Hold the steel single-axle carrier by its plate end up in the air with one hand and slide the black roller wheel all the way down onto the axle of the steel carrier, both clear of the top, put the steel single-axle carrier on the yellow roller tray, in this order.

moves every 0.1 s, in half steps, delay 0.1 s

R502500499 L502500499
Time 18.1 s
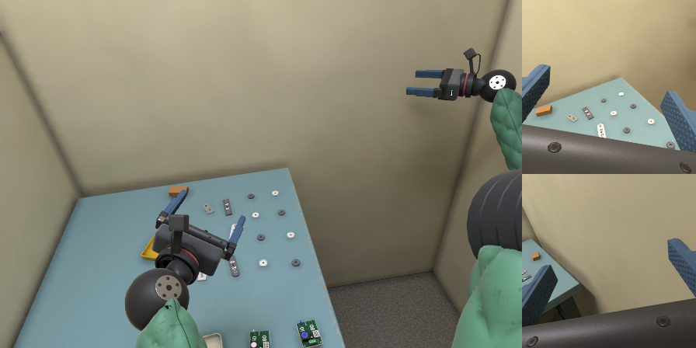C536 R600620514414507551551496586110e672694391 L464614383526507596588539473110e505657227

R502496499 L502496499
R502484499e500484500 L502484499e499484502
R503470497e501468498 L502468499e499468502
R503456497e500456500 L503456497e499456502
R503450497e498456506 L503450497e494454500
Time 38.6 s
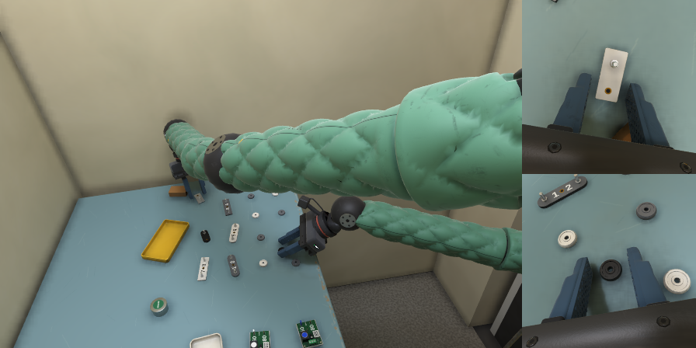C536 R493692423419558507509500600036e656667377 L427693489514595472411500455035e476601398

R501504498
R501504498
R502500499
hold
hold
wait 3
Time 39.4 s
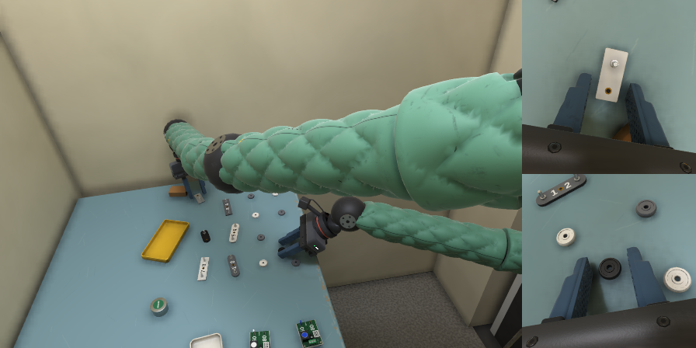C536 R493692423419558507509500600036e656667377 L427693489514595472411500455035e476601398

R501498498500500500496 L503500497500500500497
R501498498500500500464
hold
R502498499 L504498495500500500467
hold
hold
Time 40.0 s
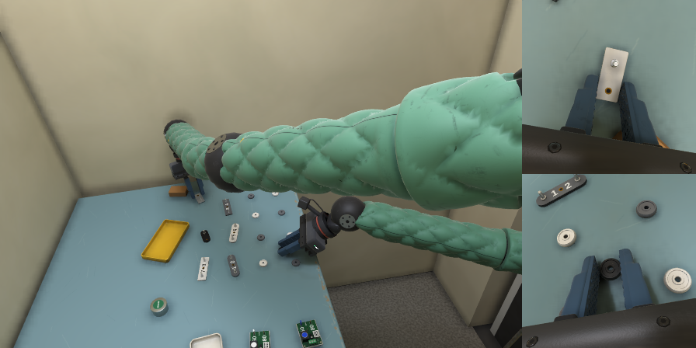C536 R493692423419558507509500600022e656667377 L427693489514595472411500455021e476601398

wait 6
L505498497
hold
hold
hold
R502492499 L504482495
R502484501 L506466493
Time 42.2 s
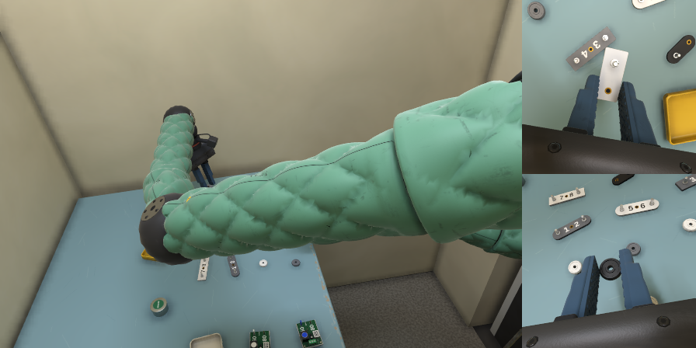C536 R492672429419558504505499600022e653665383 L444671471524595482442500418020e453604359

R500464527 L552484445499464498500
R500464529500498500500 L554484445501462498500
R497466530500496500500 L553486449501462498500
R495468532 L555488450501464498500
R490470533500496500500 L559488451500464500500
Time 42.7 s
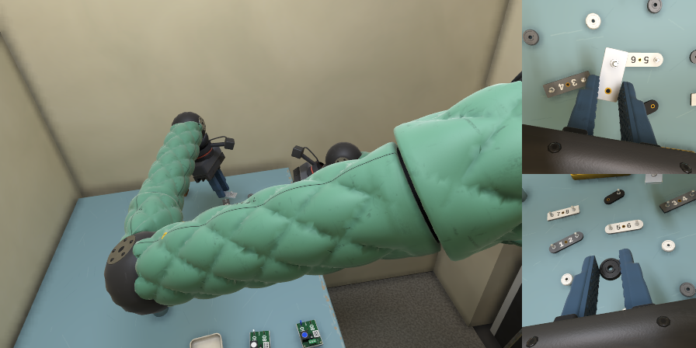C536 R491662439419559501502500600022e648660390 L459667455530595493476500403020e446604334

R486472531e478476537 L557488455498464499500
R481478530502498501500e475474536 L557490463499468498500
R473486527502498501500 L557492471501474498500
R468496517500498500500 L547494481
R470502510 L534496489500496500500
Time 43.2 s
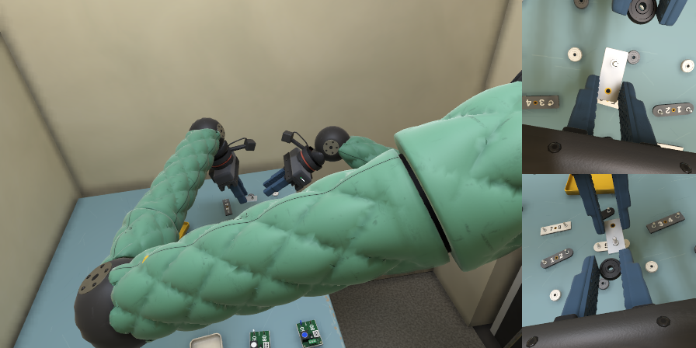C536 R484657446419559499499500600022e641654397 L473664447530595500501500400020e443601322

R478506504e481484515 L523498494
R487504500e493484523 L513500498
R496502499
R499502498
hold
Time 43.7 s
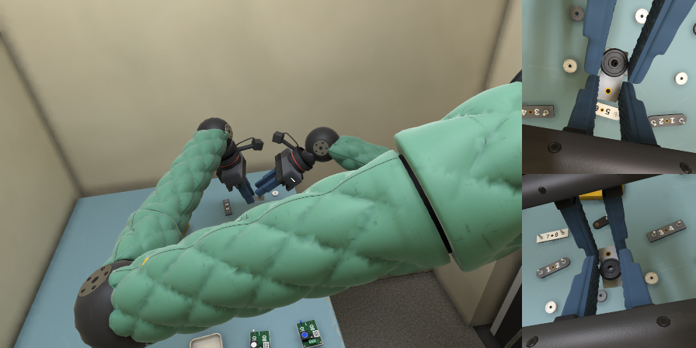C536 R480658447419559499499500600022e639652400 L476664446531595500501500400020e443602322

hold
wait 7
L501500498
hold
hold
hold
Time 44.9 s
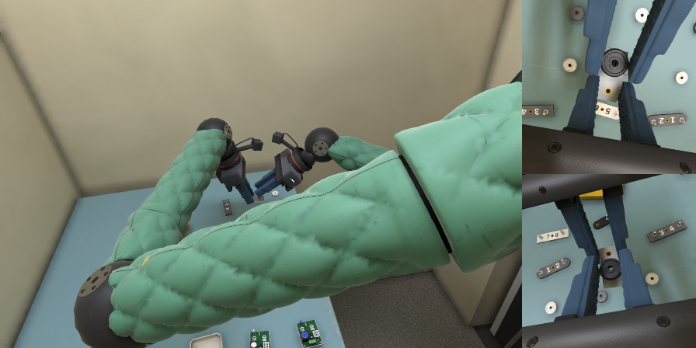C536 R480658447419559499499500600022e639652400 L475665446531595500501500400020e443602322

hold
R501500496
hold
R501502496
hold
R503504497
R502504499
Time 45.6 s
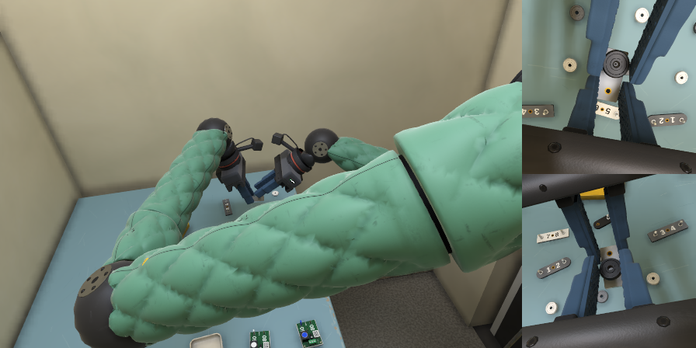C536 R480659446419559499499500600022e639652400 L475665446531595500501500400020e443602322

R502504499
R501502498
R502502499
R502504499
R502504499
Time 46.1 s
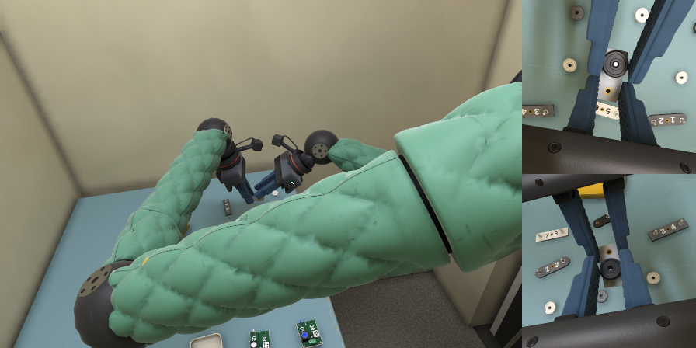C536 R480660447419559499499500600022e639652399 L475665446531595500501500400020e443602322

hold
R502502499 L502498499
hold
hold
hold
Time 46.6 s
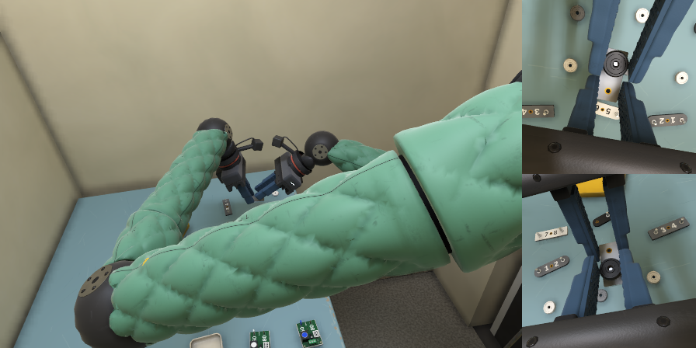C536 R480661446419559499499500600022e639652399 L475665446531595500501500400020e443602322

hold
hold
R503498497
hold
R502500499
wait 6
R502500499499498504500
R502502499498498506500
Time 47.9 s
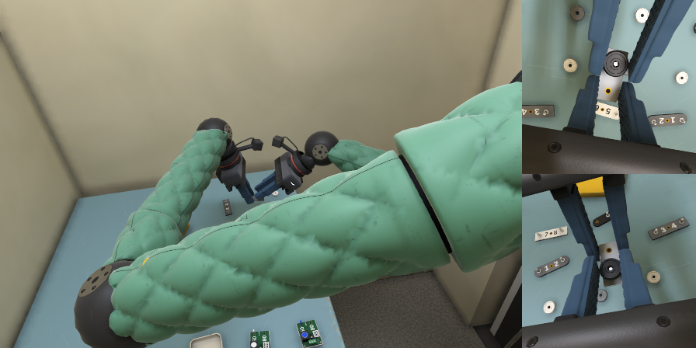C536 R480661446419558499499500600022e639652399 L475665446531595500501500400020e443602322

R502504499498500506500
R501506496
R501506496499500502500
R502504499
R502504499
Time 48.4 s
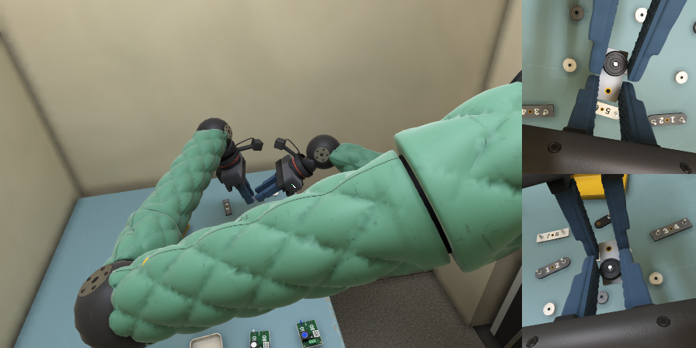C536 R480662446417556498498501600022e640653398 L475665446531595500501500400020e443602322

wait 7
R501500498500500500512
hold
hold
R502500499
hold
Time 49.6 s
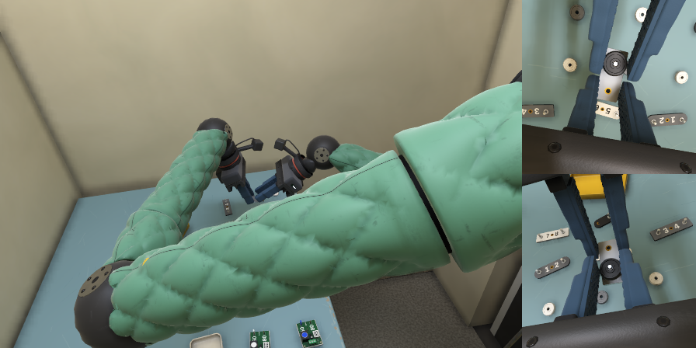C536 R480663446417556498498501600027e639653398 L475665446530595500501500400020e443602322

hold
R505496497
R509490498
R515484498502500501503
R520480497e512500510
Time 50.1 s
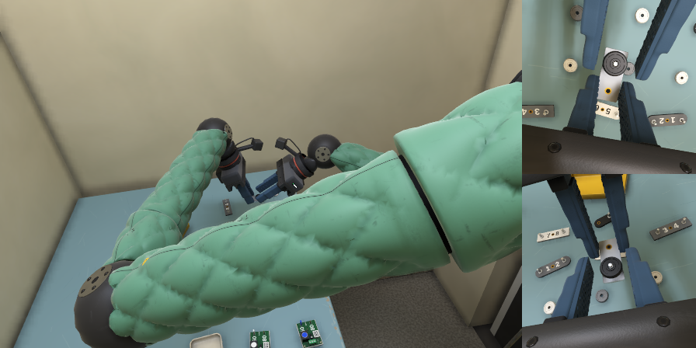C536 R481661446417556498499501600037e640653398 L475665446531595500501500400020e443602322

R524478497500500500500e516500511 L492500498500496500500
R528476496 L478500496500488500500
R529476494500500500503 L459500492501480498500
R530478490 L441502489501474498500
R533482487 L427502486502470501500
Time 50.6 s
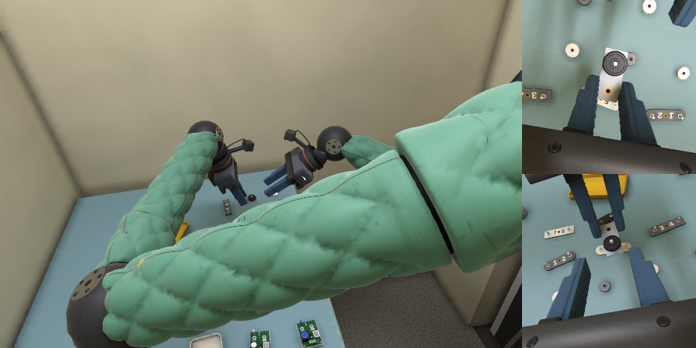C536 R488655445417556498499501600040e646655399 L467665445531595504515499401020e442599318

R534486485 L420502487502466501500
R534490483499500502503 L419502486500462500500
R534490483e528508498 L415502485500462500500
R534490483 L415504485500462500500
R532488483e517512486 L415504485502462501500
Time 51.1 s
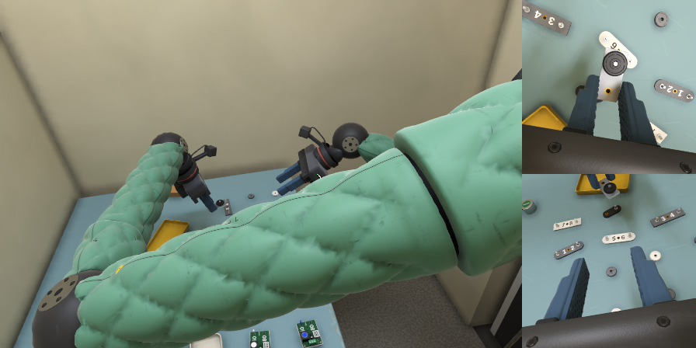C536 R496652442417555499499501600043e653658397 L446666442529595514544500410020e439593311

R530492482e505518470 L417504486502464501500e492480485
R527492485e500518466 L417504486500464500500
R522494490e499512475 L419506486499464502500
R517496493e500506487 L420518487499464502500
R510498495 L428534491502462501500
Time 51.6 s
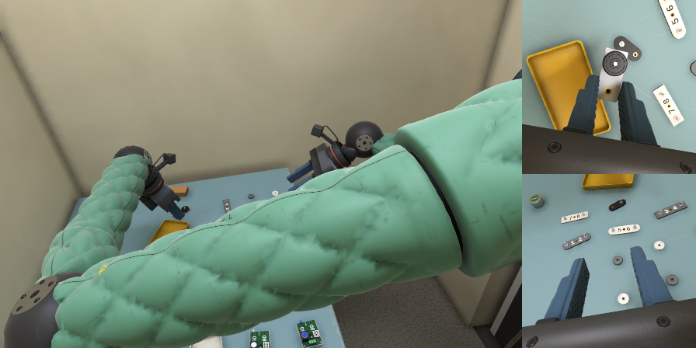C536 R503650438417555498499501600043e657663390 L421669439522595524574500433020e437587306

R505500497 L439552494502462501500
L457562498501466502500
L477566501501474502500
L491554503500484500500
L499542502
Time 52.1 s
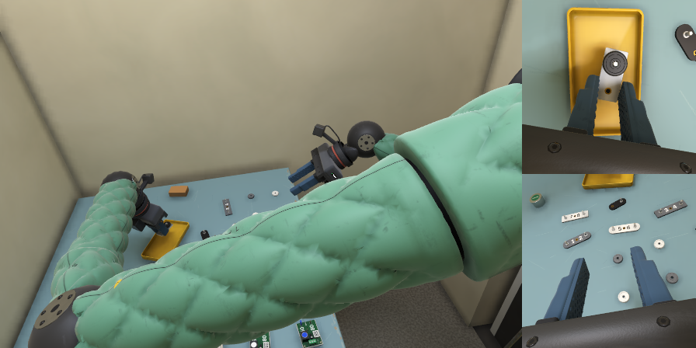C536 R503650438417555498499501600043e657663389 L410684438515595529589500455020e441597308

L504524501
L504510499501500502500
hold
hold
hold
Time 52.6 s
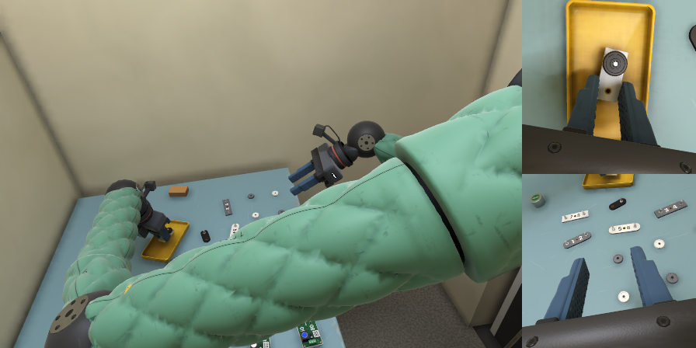C536 R503650438417555498499501600043e657663389 L410688439514594530590501456020e442599308

L502502499
L502506499
L502508499
L502508499
L502506499501500498500
L502506499
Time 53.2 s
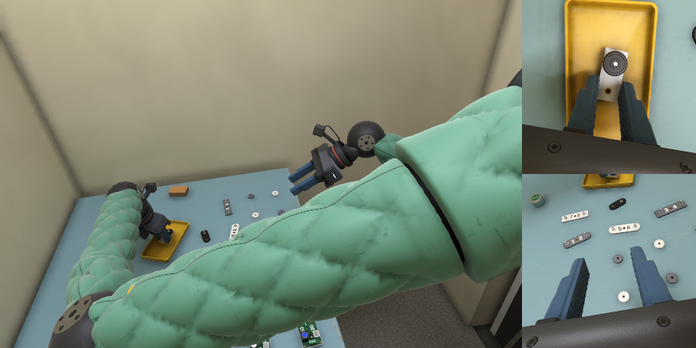C536 R503650438417555498499501600043e657663389 L410690439514594530590500456020e442600309

L502508499
L502508499
L501504498
L501502498
L503504497
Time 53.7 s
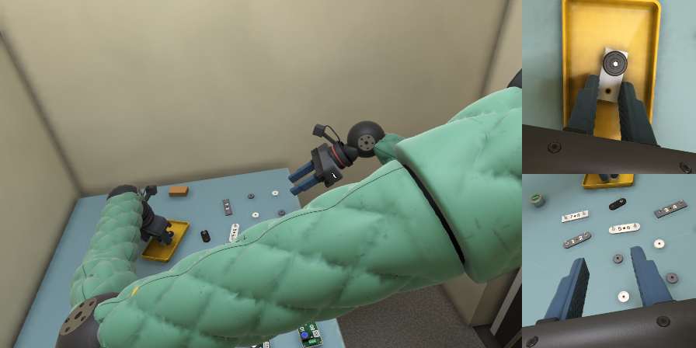C536 R503650438417555498499501600043e657663389 L410692439515594530590500456020e443602310

L503504497
L502498499
hold
hold
hold
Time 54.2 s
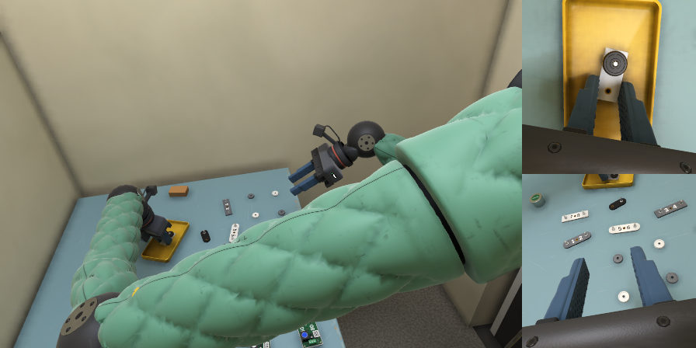C536 R503650438417555498499501600043e657663389 L410692439515594530590500456020e443602310

hold
hold
L501498496500500500511
hold
hold
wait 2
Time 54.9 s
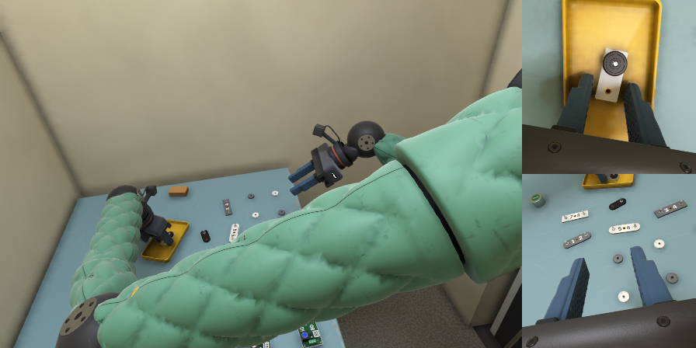C536 R503650438417555498499501600043e657663389 L410692439515594530590500456031e443602309

hold
L502492499
L500478494
L497458489500500500503
L493440481
L490430472500500500507
L486422464
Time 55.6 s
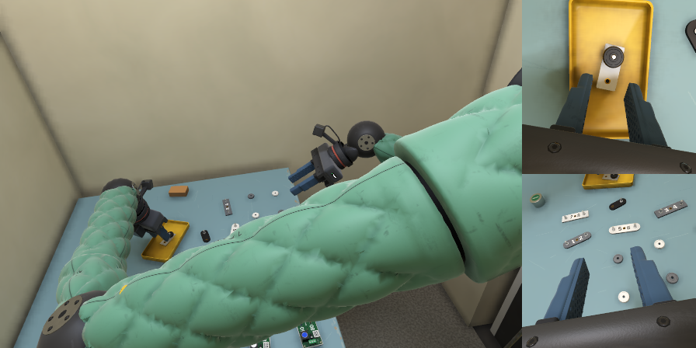C536 R503650438417555498499501600043e657663389 L408682436515594530590500456039e439592304

L486426464500500500505
L490440476
L497464489
L499484496
hold
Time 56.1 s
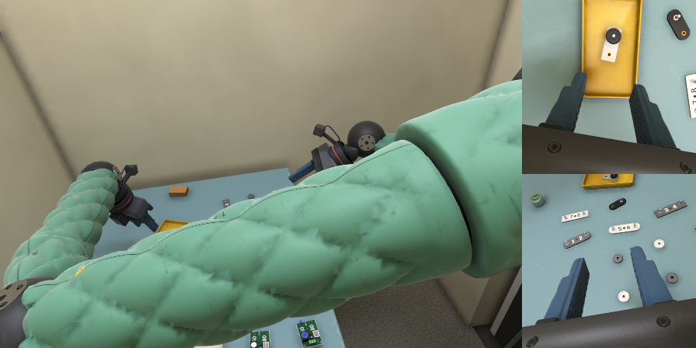C536 R503650438417555498499501600043e657663389 L405667430515594530590500456043e435579299

L503498497
hold
hold
hold
hold
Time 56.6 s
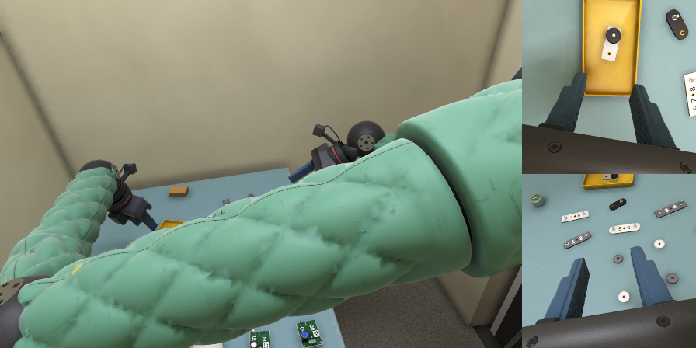C536 R503650438417555498499501600043e657663389 L405667430515594529590500456043e435579299

hold
hold
hold
hold
hold
